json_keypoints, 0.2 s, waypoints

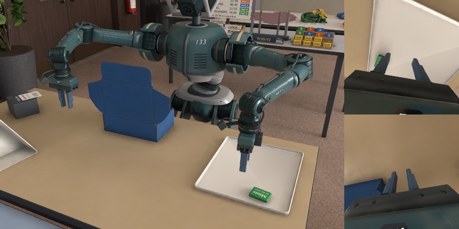R 510 -367 133, 0 -1 -100, 4 -100 1, 26. L 520 381 76, 1 -1 -100, -99 -11 -1, 59. Base. Camera 1442 574 709, -80 -40 -45, -44 90 -1
{"right": {"points": [509.6, -365.7, 252.9, 508.8, -343.8, 132.7, 510.7, -389.5, 133.1]}, "left": {"points": [518.6, 382.1, 195.9, 480.7, 377.0, 75.5, 559.2, 385.5, 76.3]}, "base": [0.0, 0.0, 0.000]}

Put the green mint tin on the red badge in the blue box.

{"right": {"points": [510.1, -365.4, 253.6, 509.5, -343.8, 133.4, 511.4, -389.6, 133.9]}, "left": {"points": [574.6, 460.2, 182.7, 536.6, 465.7, 62.4, 614.8, 454.8, 63.1]}, "base": [-0.1, -0.1, 0.000]}
